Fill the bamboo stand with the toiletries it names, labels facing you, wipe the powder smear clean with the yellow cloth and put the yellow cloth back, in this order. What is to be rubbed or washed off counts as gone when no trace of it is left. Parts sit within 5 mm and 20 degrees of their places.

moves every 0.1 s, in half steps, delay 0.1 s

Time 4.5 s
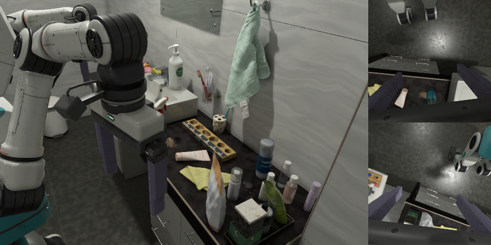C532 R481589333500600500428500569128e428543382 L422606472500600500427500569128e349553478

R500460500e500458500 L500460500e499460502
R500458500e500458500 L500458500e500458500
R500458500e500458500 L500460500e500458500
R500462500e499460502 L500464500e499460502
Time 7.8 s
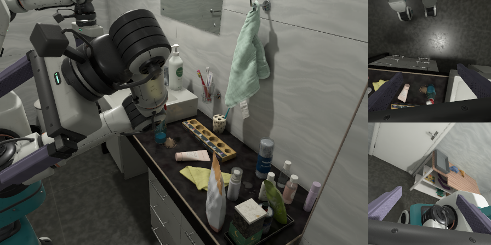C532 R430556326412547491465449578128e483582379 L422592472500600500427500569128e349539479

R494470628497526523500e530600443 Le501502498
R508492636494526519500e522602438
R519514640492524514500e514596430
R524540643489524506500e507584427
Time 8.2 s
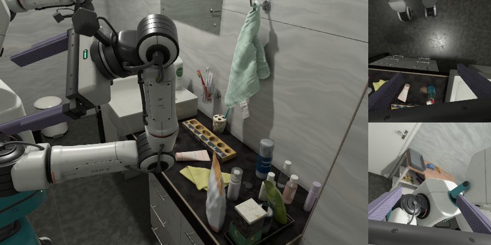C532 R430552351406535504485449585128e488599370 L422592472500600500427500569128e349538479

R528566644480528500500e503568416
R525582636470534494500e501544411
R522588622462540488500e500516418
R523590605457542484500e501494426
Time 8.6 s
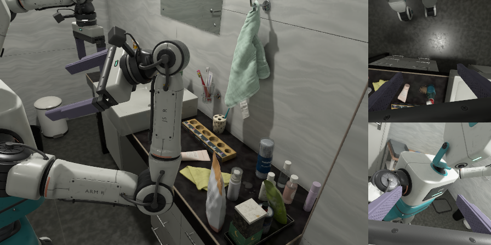C532 R436568382409538517503466594128e489614353 L422592472500600500427500569128e349539479

R528594588455544483500e500482433
R537602572458544482500e497484436
R545606554460540481500e494482437
R546606535462536482500e493480440
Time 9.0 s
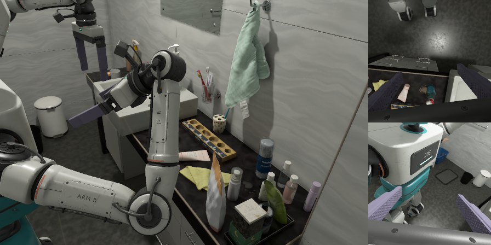C532 R442590400422557527530497595128e489612339 L422592472500600500427500569128e349539479

R548606520464534483500e491482444
R547602507468530484500e490486452
R546594493472524484500e489484459
R543584486474522485500e488482456
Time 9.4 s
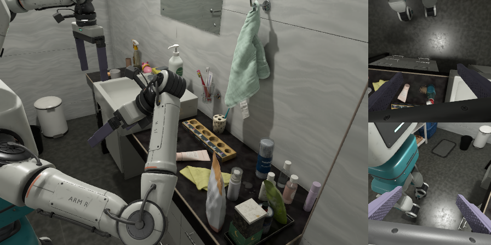C532 R454616403438574525554517583128e486608325 L422592472500600500427500569128e349539479

R536576481477518488500e489486465
R531566478481514490500e490490472
R526556479482512490500e491490475
R520544478486510492500e491494479
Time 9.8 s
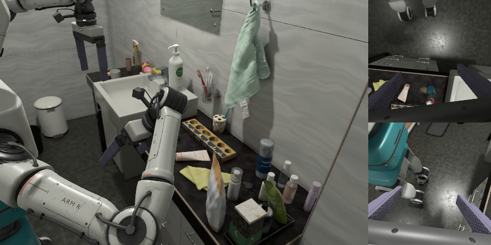C532 R461631399447582519564525572128e484605318 L422592472500600500427500569128e349539479

R516534483490508493500e493494482
R510524487493504497500e496494490
R505510493494502498500
R503504499
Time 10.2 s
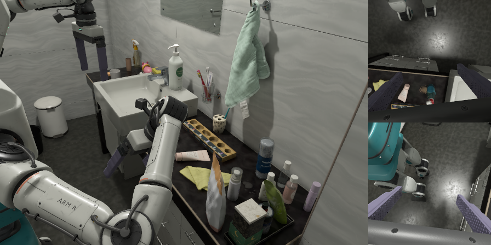C532 R463636396450585516568527568128e483604315 L422592472500600500427500569128e349539479

hold
R500500500
hold
B500500498
B500500487
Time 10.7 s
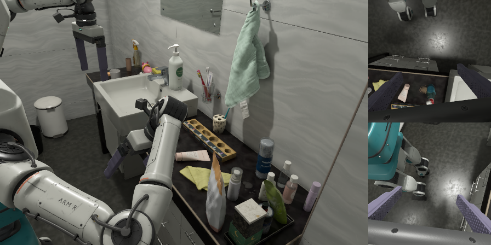C532 R464636395450585516568527568128e483604315 L423592472500600500428500569128e349539479

B500500470
R501500498 B500500456
R502500496 L503500497 B500500451
B500500456
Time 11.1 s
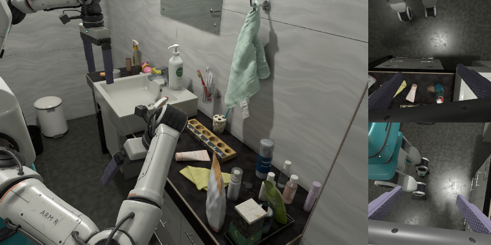C532 R465636383452585522576527559128e474604301 L433592464500600500436500577128e361539480

B500500471
hold
R498500504 L498500504
hold
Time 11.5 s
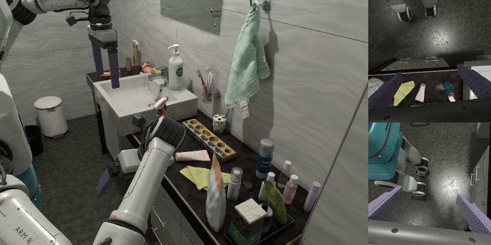C532 R465636378454585525579527555128e470604295 L437592460500600500440500580128e366539480

hold
hold
hold
hold
B502500501
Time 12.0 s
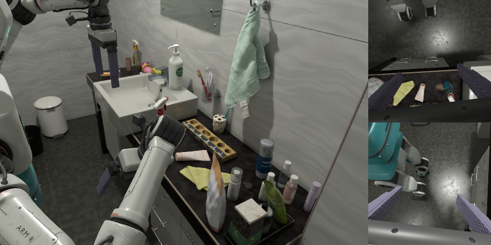C532 R464636378453585524579527556128e470604296 L437592461500600500440500580128e366539480

B509500504
B520500510
B532500515
B543501520
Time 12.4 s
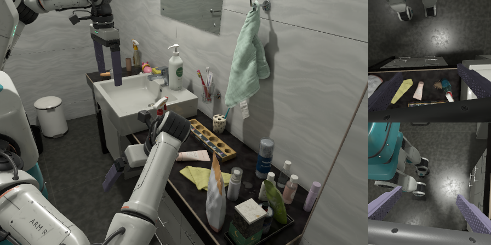C532 R471636386453585523577527558128e479604304 L441592467500600500438500578128e369539485

B552501524
B558502528
B562502530
B564502530
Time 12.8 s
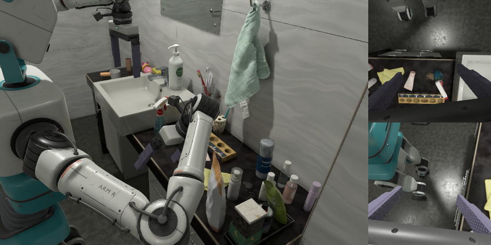C532 R487636407451585520573527563128e497604322 L452592486500600500432500574128e377539496

R499500502 L499500502 B564501530
B560501528
B555502526
B548502523
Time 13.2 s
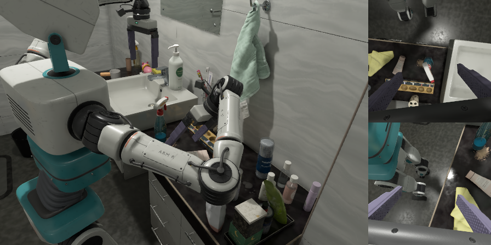C532 R506637436450585515567527569128e524604352 L463592512500600500426500567128e388539515

B539501519
B528500513
L500498496 B516500508
L498498495
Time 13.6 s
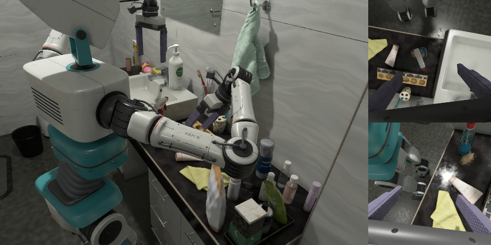C532 R515637453449585512563528573128e539604373 L469592527500600500423500564128e394539527

hold
hold
R501500498
hold
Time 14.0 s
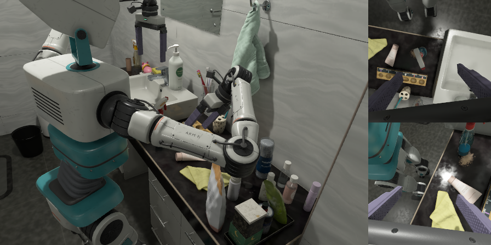C532 R515636453449585512563527573128e540604375 L468592527500600500423500563128e394539528

hold
R500500500
hold
hold
hold
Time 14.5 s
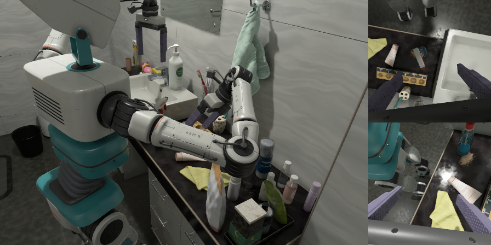C532 R515636453449585512563527573128e540604375 L468592527500600500423500563128e395539528

hold
Re500486496
Re499474491
Re498474488
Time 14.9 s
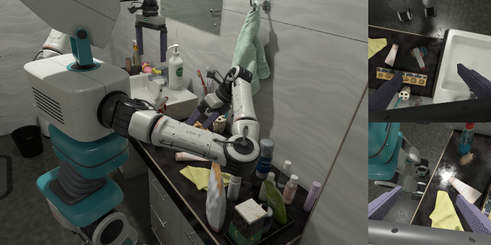C532 R515636453449585512563527573128e540601374 L468592527500600500423500563128e395539528

Re500478496
Re500476494
hold
Re498480495 Le502500501
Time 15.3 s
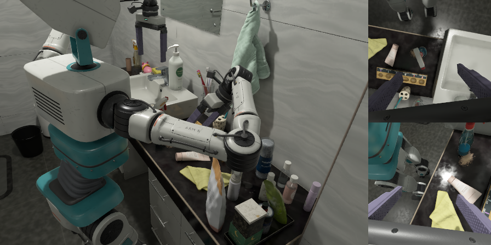C532 R515636453449585512563527573128e540597373 L468592527500600500423500563128e395539528

Re496478494
Re498478495 Le499498502
hold
Re496484498
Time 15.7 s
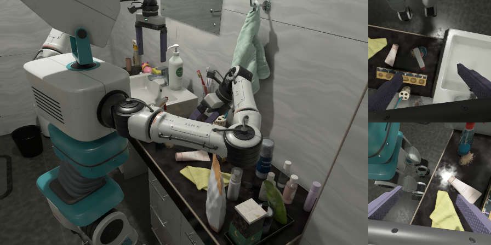C532 R515636453449585512563527573128e539593372 L468592527500600500423500563128e395538529

Re496476498
hold
hold
hold
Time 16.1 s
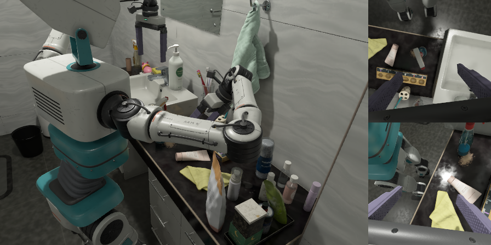C532 R515636453449585512563527573128e539590371 L468592527500600500423500563128e395539528

hold
R517502496500498496500
R539502490499496491500
R563502485499496487500
R584504481499494482500
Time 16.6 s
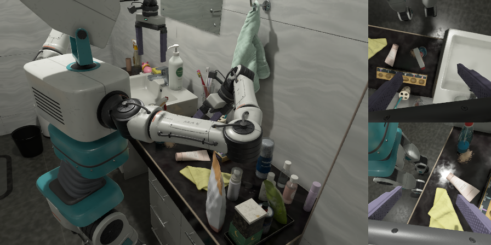C532 R521637452453587511563525574128e539590371 L468592527500600500423500563128e395539528

R601506477498490480500e501488507
R609508474497490477500
R612506476498490475500
R612508476498488475500
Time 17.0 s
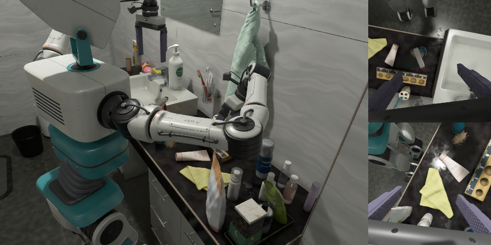C532 R540638448464593508561517577128e539588373 L468592527500600500423500563128e395539528

R612508476495488476500
R614508477495490476460
R615510479496490474460
R615512479494488474460
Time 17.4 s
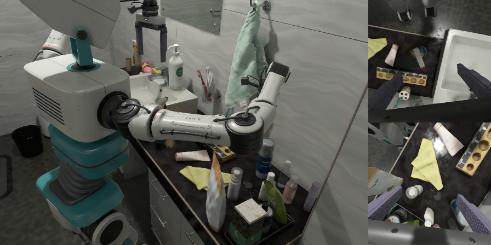C532 R568639442482598503556508582128e541587378 L468592527500600500423500563128e395539528

R613520485494486474500
R610530492494486474460e508492532
R602544504492486473463
R589556516493486475500
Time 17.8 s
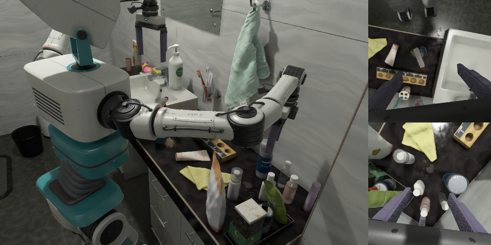C532 R589644439498600498549503587088e543586383 L468592527500600500423500563128e395539528

R569568527493488480500
R550570530494490482500
R531558524497494488500
R515542515499496493500
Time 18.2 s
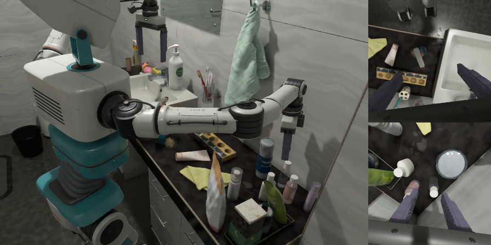C532 R605658445514599493541501591055e545590395 L469592527500600500423500563128e395539528

R506522507
hold
hold
hold
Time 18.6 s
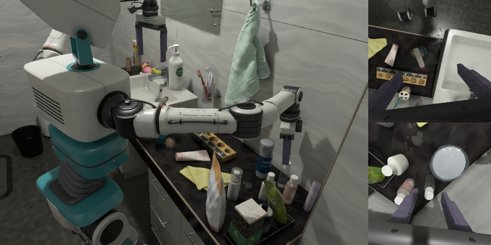C532 R607662446516599493540500592055e545591395 L468592527500600500423500563128e395539528

R503518499
R505538498
R506552496
R508560497
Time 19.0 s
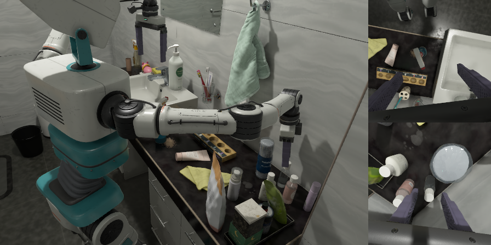C532 R608668445516599493540500592055e546593396 L468592527500600500423500563128e395539528

R508558497
R509552495501500498500
R508544497
R507534499
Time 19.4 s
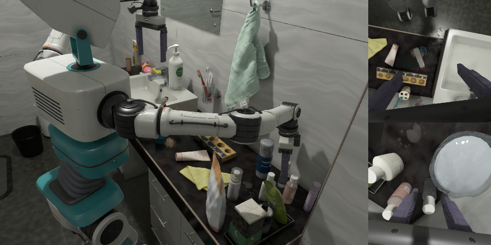C532 R609680444516598493540500592055e546598398 L468592527500600500423500563128e395539528

R504518500
hold
hold
R498500499500500500475
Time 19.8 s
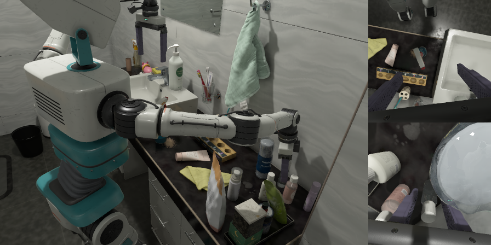C532 R610684444516598493540500592055e546599399 L468592527500600500423500563128e395539528

hold
R500500500
hold
hold
hold
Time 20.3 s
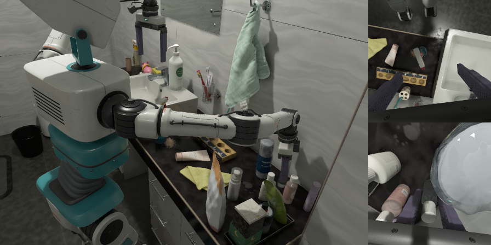C532 R610684444516598493540500592031e546599399 L468592527500600500423500563128e395539528

hold
hold
R498484499
R495466496502500501500
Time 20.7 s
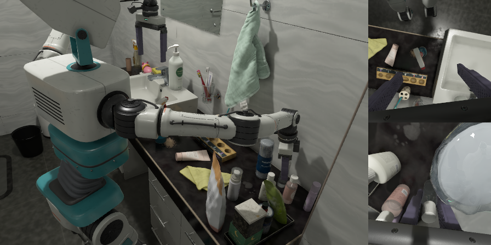C532 R610683444516598493540500592031e546598399 L468592527500600500423500563128e395539528

R482446486504498502500
R464432478507494503500
R446428473508492506500
R433430474508492506500
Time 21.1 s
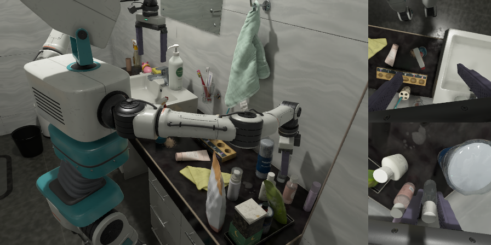C532 R606673442516599497538497592031e545595389 L469592527500600500423500563128e395539528

R421438482507490505500
R413450491502488505500
R409462509500486504500
R411474525498484504500e493492486
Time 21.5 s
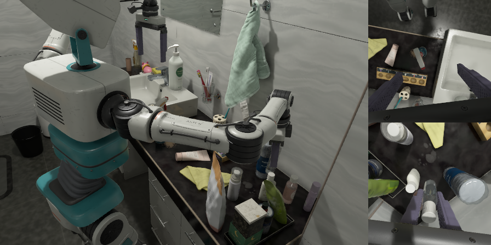C532 R589659438513599502531494595031e540592373 L468592527500600500423500563128e395539528

R420488546497484503500e505488513
R429498565497484503500e514486534
R442506582497482501500
R453508591496482498500
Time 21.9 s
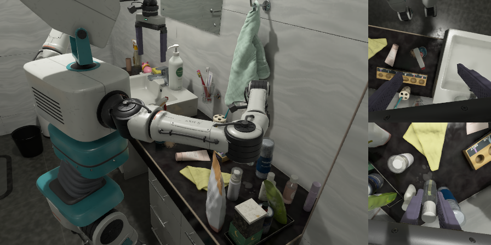C532 R572656447512599502519495598031e540590374 L468592527500600500423500563128e395539528

R459512596497484497500
R467514599499486497500
R471516600499486497500
R473516599499484497500
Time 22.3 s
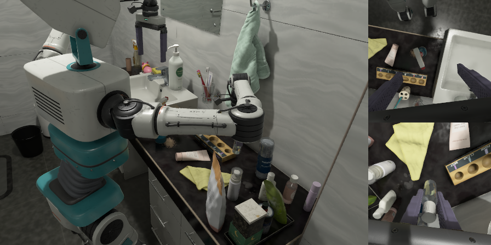C532 R562658468513599501507498600031e545588392 L468592527500600500423500563128e395539528

R475516600500484496500e499494595
R478516599500486496500e493496595
R479518591500486496500e488502590
R482520579501488498500
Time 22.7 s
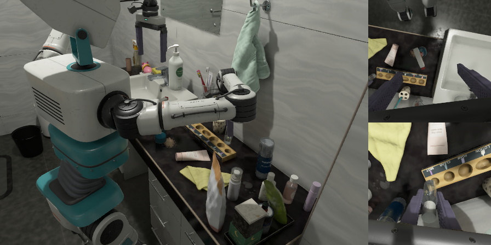C532 R557662490516599501496499600031e545588414 L468592527500600500423500563128e395539528

R489520556501492498500
R493518536501496498500
R496510516501498498500
R498502504
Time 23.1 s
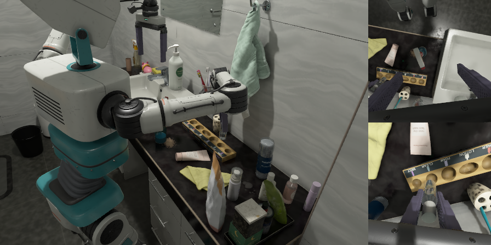C532 R553667503517598502489500599031e541590428 L468592527500600500423500563128e395539528

hold
hold
hold
R500516500
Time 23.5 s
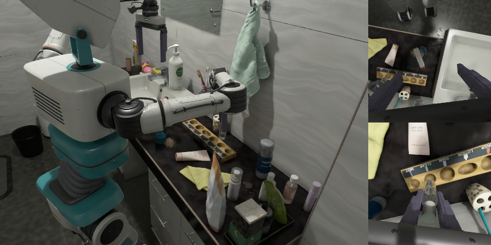C532 R553667503518598502489500599031e542590427 L468592527500600500423500563128e395539528

R501532498
R499542497
R500542500
R500538500
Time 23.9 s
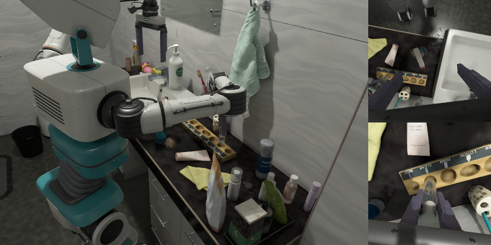C532 R553674503518598502489500599031e542593428 L469592527500600500423500563128e395539528

R500532500
R500526500
R500522500500498500513
R500512500
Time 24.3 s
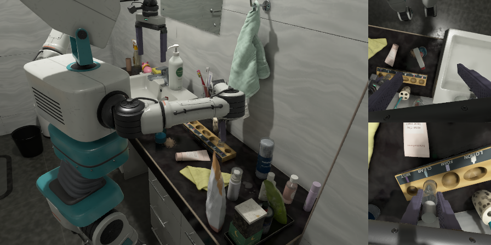C532 R553681503517598502489500599031e541596429 L468592527500600500423500563128e395539528

hold
hold
hold
hold
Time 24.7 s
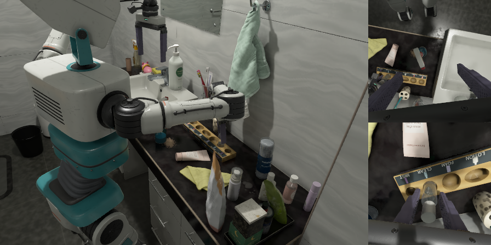C532 R553682503518598502488500599044e541597429 L468592527500600500423500563128e395539528

R484496497 L504512495500498500460
R465488496499500502500 L510528491500494500460
R445480492498500504500 L515546485500490500460
R430476486498498510500 L522562479500486500500
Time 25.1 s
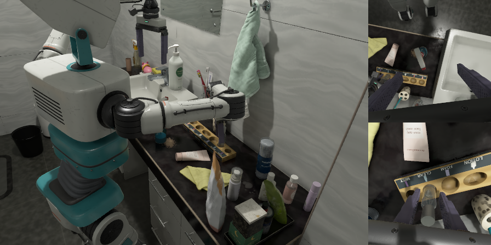C532 R548680502517599502488500599044e542595428 L470596526500600500421500561124e396540529

R434480476496496520500 L525576476500484500460e522508499
R447488471493494532527 L526586474500484500460e525510498
R457492469492492535500 L523590477500486500460e526516505
R463494469493492536500 L518592484500488500500e525520508
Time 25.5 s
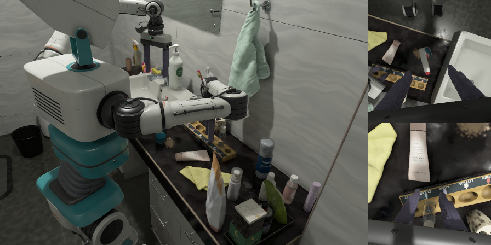C532 R535676497500600498484501599044e543595424 L475614520499600500414500551062e402543529

R465494470493492536500 L511584489e519522510
R466494468493492536500 L505574493501496498500e515520511
R464498467493492536500 L503556497e509516508
R465504470494494534500 L500536500e506512507
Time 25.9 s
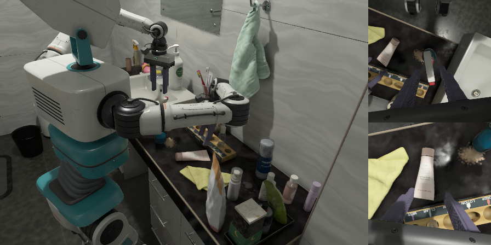C532 R527675490473596493478501598071e544599420 L477632518500600500411500546048e406547531

R468514478496496524500 L500518500e503506503
R476520485498498514500 Le499500502
R488514493
R496506498
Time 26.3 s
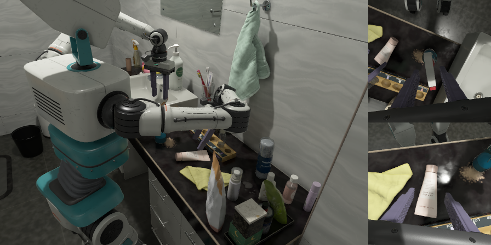C532 R521678485458590489475500597071e544603419 L478635518500600500411500546048e406548532

hold
R500500500
R500502500 L500502500
R494512498 L500518500
